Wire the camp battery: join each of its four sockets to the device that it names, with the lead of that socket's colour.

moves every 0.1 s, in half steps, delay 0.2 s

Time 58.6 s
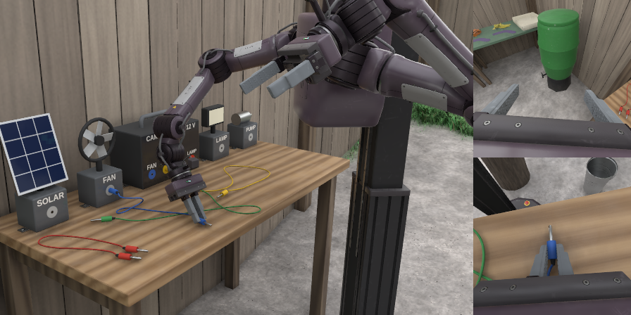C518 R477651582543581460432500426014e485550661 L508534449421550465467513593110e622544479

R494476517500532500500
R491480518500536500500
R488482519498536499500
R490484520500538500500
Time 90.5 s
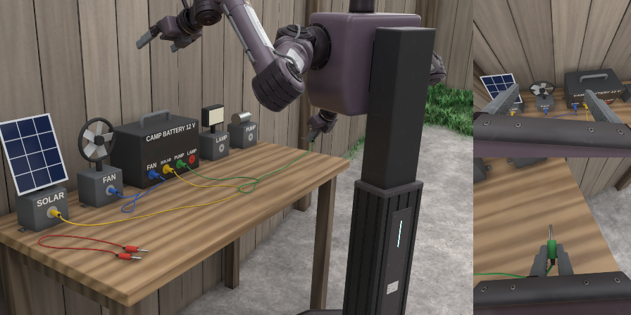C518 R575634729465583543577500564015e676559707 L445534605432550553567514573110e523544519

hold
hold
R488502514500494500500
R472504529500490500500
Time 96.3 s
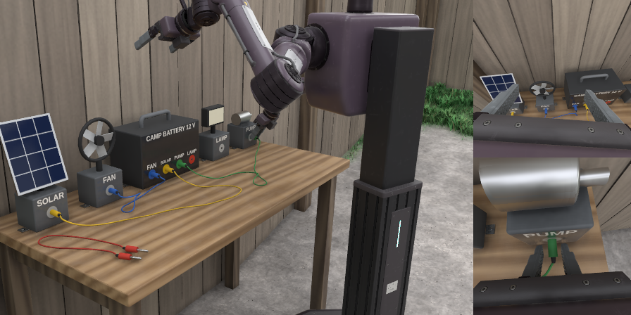C518 R523643774454583532557500582030e621567717 L444534605432550553567513573110e524544519

R570456454
R580460448
R584462443
R586464440
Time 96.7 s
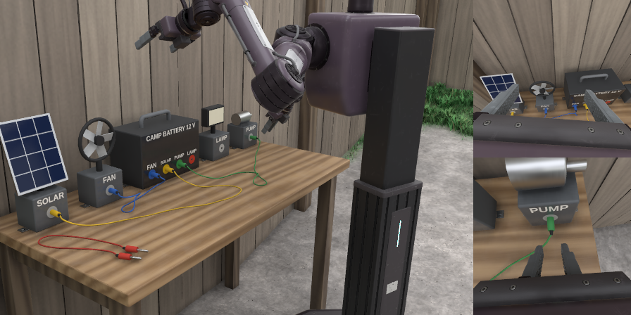C518 R538634764454583532557500582030e642566718 L444534605432550553567513573110e524544519

R588468441
R588470441
R588474441
R584476443
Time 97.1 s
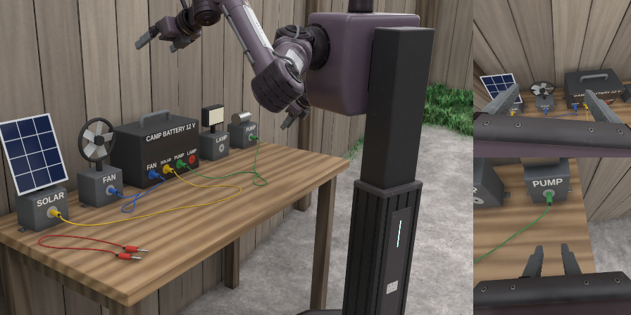C518 R556626750454583532557500582030e663561715 L444534605432550553567513573110e524544519

R574480450
R561484459
R540490473
R517496488
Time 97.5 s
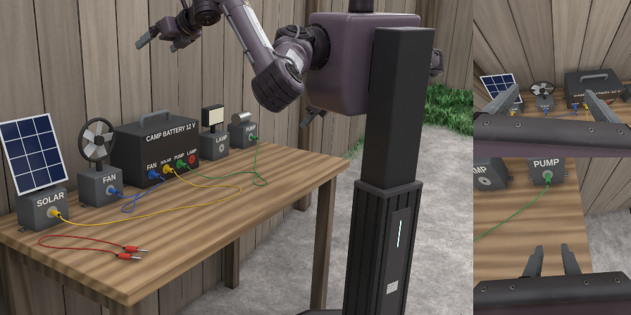C518 R572622739454583532557500582030e679551708 L444534605432550553567514573110e523544519

hold
hold
hold
hold
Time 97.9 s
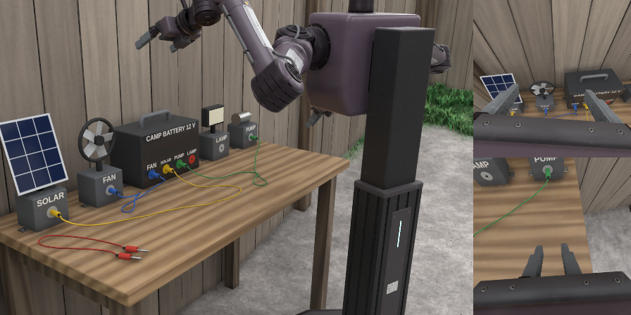C518 R574621738454583532557500582030e681550707 L444534605432550553567514573110e523544519

B500500501
B501503505
B501509514
B502515523
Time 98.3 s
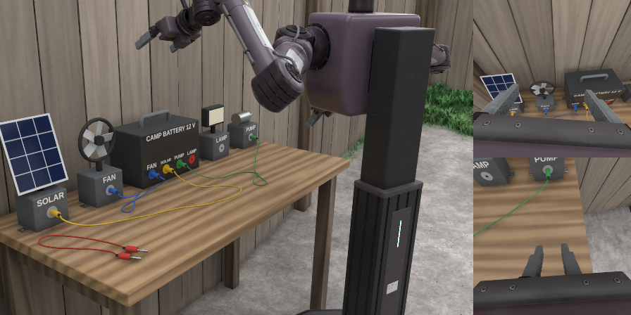C518 R573621738454583532557500582030e679550708 L444534604431550553566514573110e523544518

B503520532
B504525540
B504531548
B504535555
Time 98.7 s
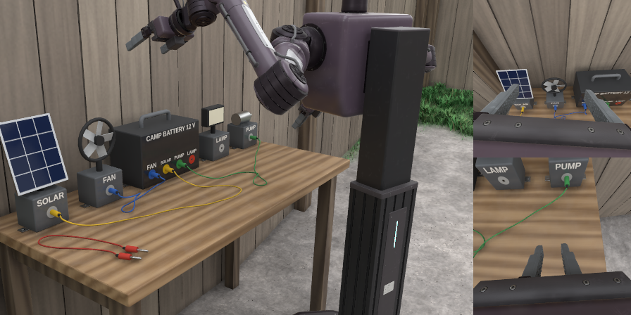C518 R553621731451583527549500587030e662550711 L437534586427550546559514579110e524544508

B504538562
B504541567
B504545571
B504547575
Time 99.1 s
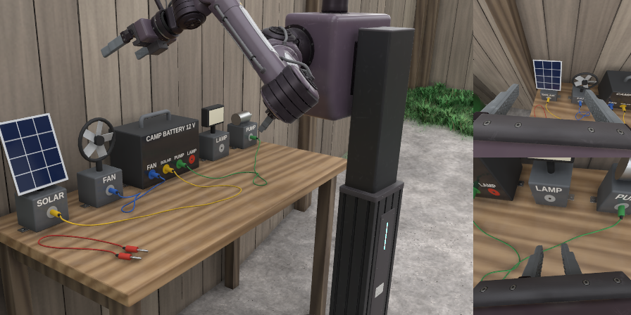C518 R516621713447583517532500595030e627550714 L429534549419550532543514589110e530544489

R502498496 B504549578
B504549579
B504550579
B504549579
